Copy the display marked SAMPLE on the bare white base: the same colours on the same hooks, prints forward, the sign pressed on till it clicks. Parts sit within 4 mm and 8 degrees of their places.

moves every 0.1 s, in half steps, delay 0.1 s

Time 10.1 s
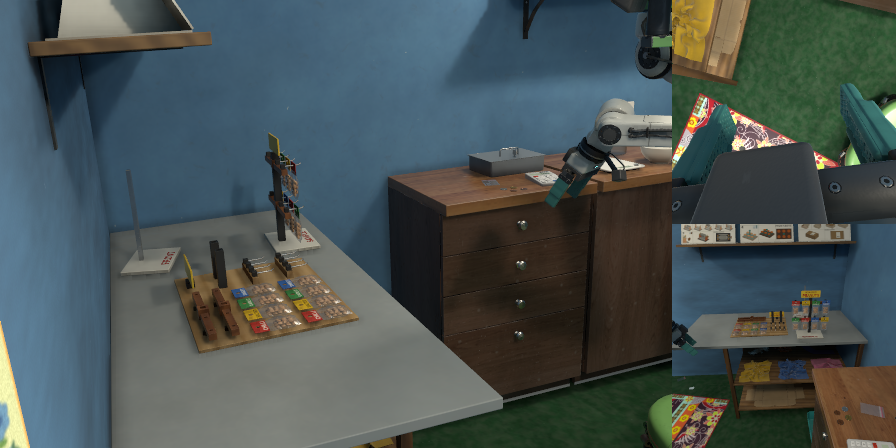C517 R628613631465586536573501568094e719563566

B532489509
B534488509
B536488510
B537488511
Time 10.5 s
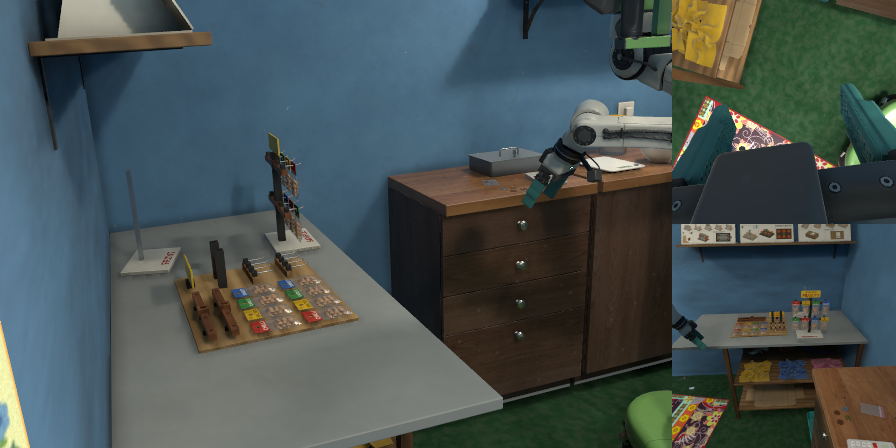C517 R614613632464586535571501570094e707563569

B538487510
B539487510
B540486511
B542486512
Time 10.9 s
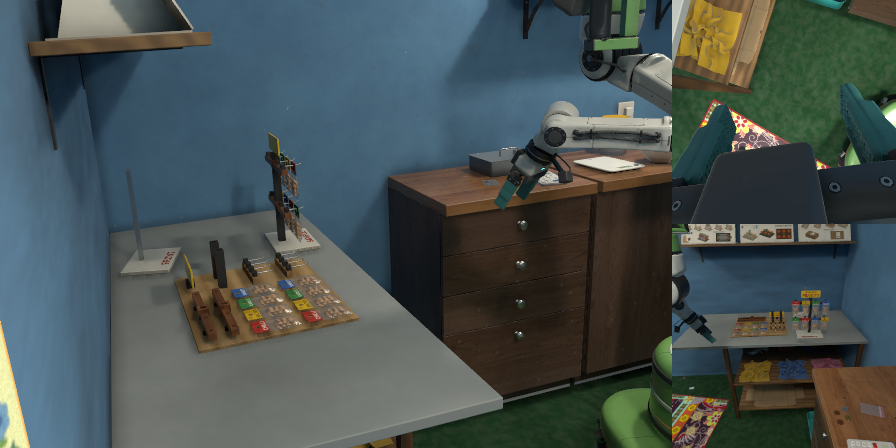C517 R597613633463586534569501573094e693563573

B543486512
B543485512
B544485512
B545485512
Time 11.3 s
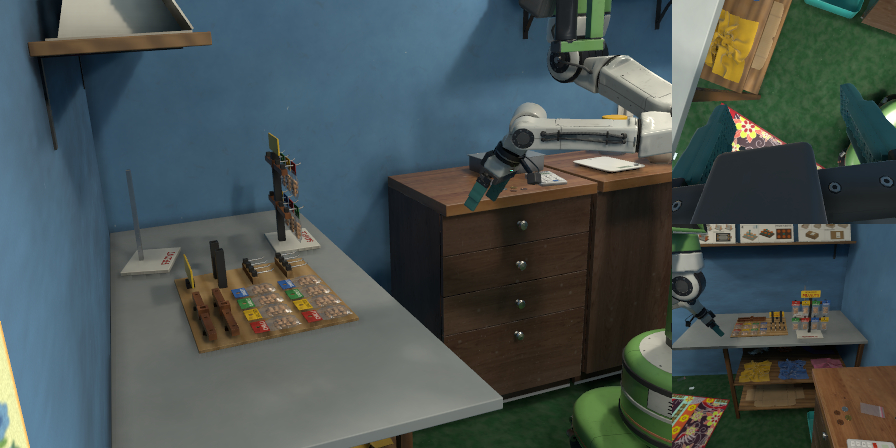C517 R579613634462586533566501575094e677563577

B546485513
B546485513
B546484512
B546484512
